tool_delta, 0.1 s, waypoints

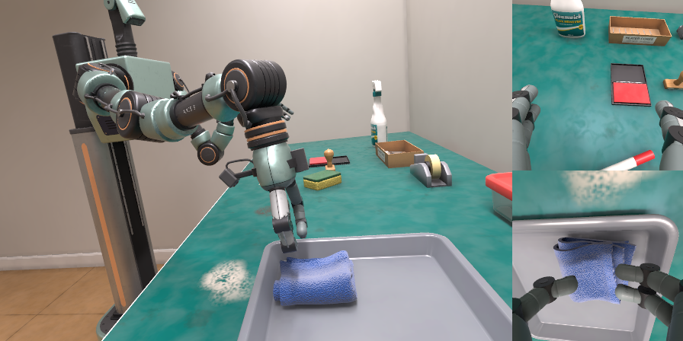R 27 218 444, 12 98 -16, 17 13 98, 37, tips 0 -29 130, 12 25 130, -12 25 130. L 112 100 1327, 73 67 -12, -16 0 -99, 126, tips 0 75 145, 12 -74 147, -12 -74 147. Camera 282, -3 22 97, 99 13 0

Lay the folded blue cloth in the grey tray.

R501501514500500501496t500503499i500499500m500499500 L500499500500499500500
